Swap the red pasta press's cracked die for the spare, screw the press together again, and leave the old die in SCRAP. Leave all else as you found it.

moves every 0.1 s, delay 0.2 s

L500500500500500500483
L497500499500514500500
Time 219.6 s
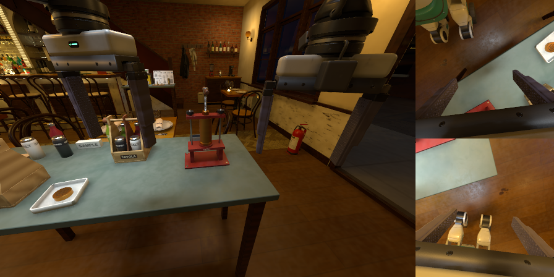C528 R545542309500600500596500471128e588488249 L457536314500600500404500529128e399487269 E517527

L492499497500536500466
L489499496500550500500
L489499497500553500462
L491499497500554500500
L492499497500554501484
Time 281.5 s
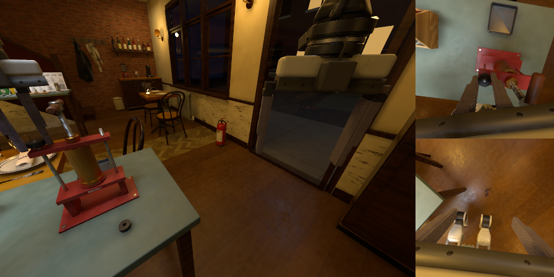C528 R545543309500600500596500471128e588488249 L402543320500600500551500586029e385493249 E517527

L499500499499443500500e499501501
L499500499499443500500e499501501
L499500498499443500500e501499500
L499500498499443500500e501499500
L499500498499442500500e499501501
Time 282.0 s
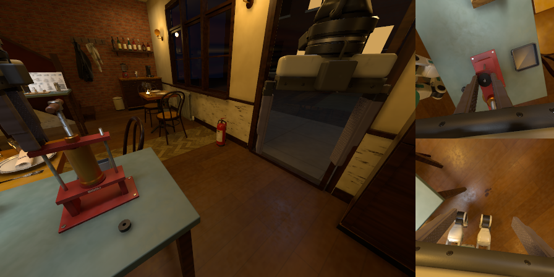C528 R545542309500600500596500471128e588488249 L402543321500600501447500585029e386491248 E517527

L499500498499442500500e498502502
L500500498499443500500e498502502
L500500498499443500500e501499500
L500500498499443499500e502498500
L500500498499443499500e500501500
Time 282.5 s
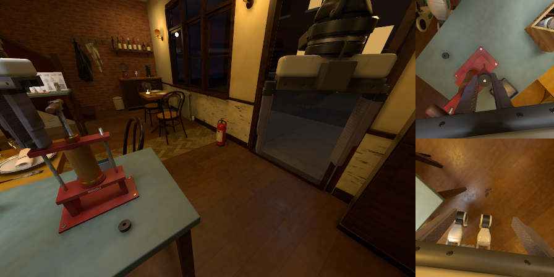C528 R545542309500600500596500471128e588488249 L402543321500600501400500502029e386492248 E517527

L500500498499442499500e498503501
L501500498499442499500e497503501
L501500498500443499500e497502501
L501500498500443499500e500500499
L501500498500443499500e500500499
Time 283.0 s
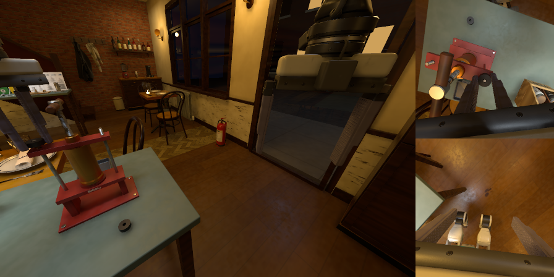C528 R545542309500600500596500471128e588488249 L401543321499600500463500407029e387491248 E517527

L501500499500443500500e498502500
L501500499500443500500
L501500499500447499510e508491496
L501500499500467500500
L500500499500488500500
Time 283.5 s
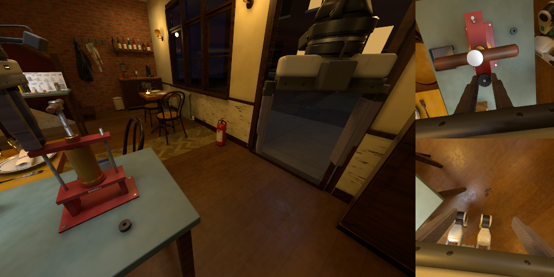C528 R545542309500600500596500471128e588488249 L402543320500600500565500424029e388490248 E517527

hold
hold
hold
hold
hold
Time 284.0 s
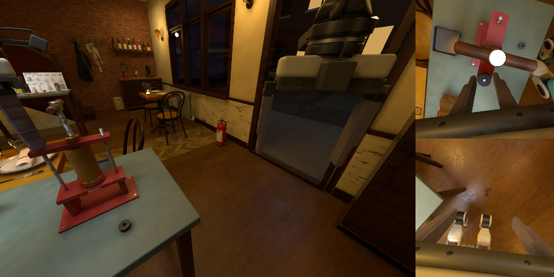C528 R545543309500600500596500471128e588488249 L401543320500600500585500447039e389488247 E517527

L501500500500525500500
L501500501500549500500
L499500501500556500500
L499500500500556500500
L500500499500557500500e492512506
L500500500500557500500e499503502
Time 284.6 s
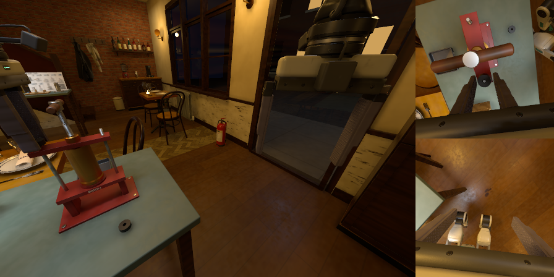C528 R545543309500600500596500471128e588488249 L402543320500600500542500409039e384494250 E517527

L500500500500556500500e499501502
L500500500499556500500e500500502
L500500500500557500500e502498500
L501500500500557500500e501498499
L500500500500557500500e499501501
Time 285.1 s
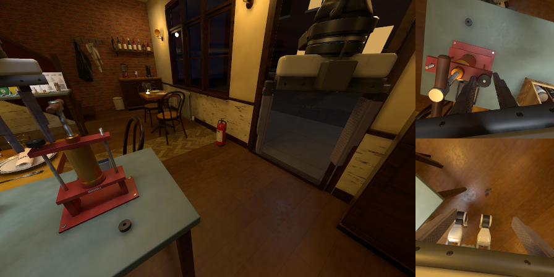C528 R545542309500600500596500471128e588488249 L402543320500600500439500420039e381498252 E517527

L500500500500557500500e499501501
L500500500500557500500e500500500
L500500500500553500461e501499499
L500500500500532500500
L500500500500511500500
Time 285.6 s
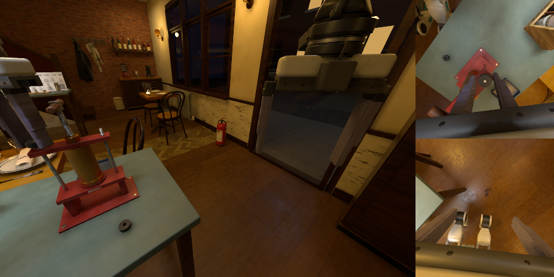C528 R545542309500600500596500471128e588488249 L402543320500600500401500517039e381498252 E517527

hold
hold
hold
L501500500500476500500e507489494
L501500500500452500500
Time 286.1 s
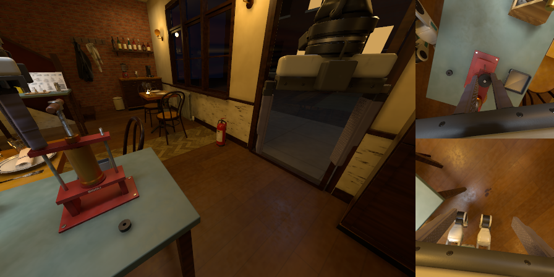C528 R545542309500600500596500471128e588488249 L402542320500600500411500545029e381498252 E517527

L500500500500443500500
L500500500500443500500e510490495
L500500500500443500500e503498499
L500500500500443500500e500500500
L500500500500443500500e500499500
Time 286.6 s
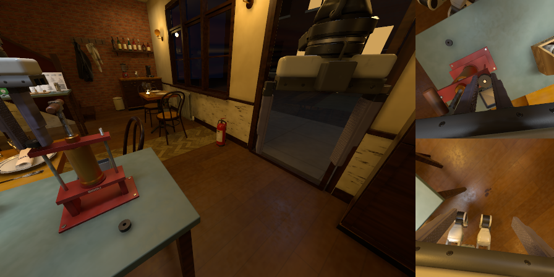C528 R545542309500600500596500471128e588488249 L402542320500600500410500457029e386491249 E517527

L500500500499443500500e500500501
L500500500499444500500e500501501
L500500499499444500500e500500500
L500499499499443500500e500499500
L500498499499443500500e500500501
